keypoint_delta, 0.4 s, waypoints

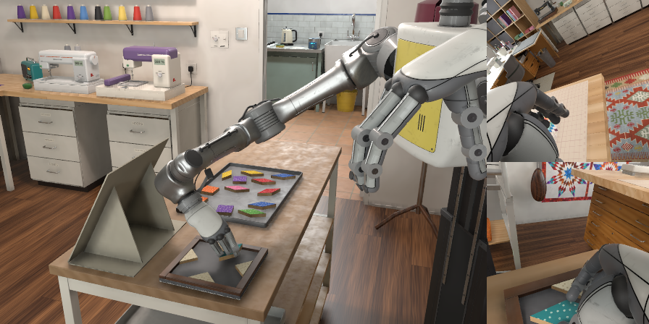R -31 614 1023, 41 89 21, 45 0 -89, 15, tips 16 28 122, 18 71 124, 7 47 74, -11 43 66. L 179 170 440, 0 100 0, 99 0 14, 104, tips 9 10 133, 25 -112 135, 7 -113 135, -11 -113 131. Base. Camera 651, 0 35 94, 100 0 0

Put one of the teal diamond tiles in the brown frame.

R493494513510500482495500508t500504499i500496498m500500499r500501499 L500500500500500500500500500 B500500500
